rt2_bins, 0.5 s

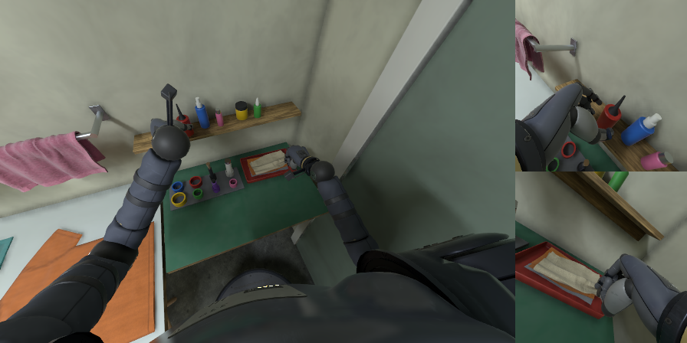R 559 -250 76, 40 10 -91, 91 6 41, 0, tips 21 44 80, 18 48 124, 6 44 74, -10 40 66, -23 39 59. L 617 124 293, 74 -35 -58, -42 -91 0, 35, tips 15 -12 124, 15 -81 125, 7 -43 74, -9 -41 66, -21 -39 59. Base. Camera 122 -17 652, 58 -14 -81, -23 -97 0

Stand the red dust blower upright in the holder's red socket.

0 128 128 128 128 128 128 255 128 128 128 128 128 128 128 128 128 128 128 128 128 128 128 137 124 128 128 128 128 162 128 128 128 128 128 128 128 128 128 128 128 128 128 128 128 128 128 128
